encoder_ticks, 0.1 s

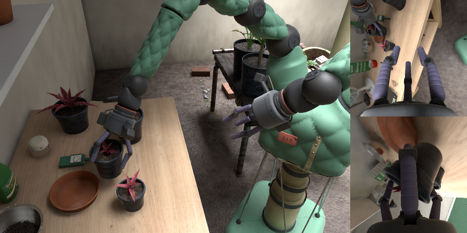R joints 27 39 3 89 56 7 0, 699 -435 110, 68 3 -73, -73 -3 -68, 95. L joints -23 14 30 98 45 28 63, 474 -140 234, 12 -70 -70, -97 8 -24, 45. Torso joints 283. Camera 1054 93 741, -63 -47 -61, -59 81 -1
2351,2487,2081,3057,2689,2129,2044,95,1789,2209,2393,3161,2564,2371,2761,45,283

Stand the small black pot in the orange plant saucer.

2352,2608,1963,2983,2418,2183,2316,80,1789,2210,2393,3161,2563,2372,2761,45,283
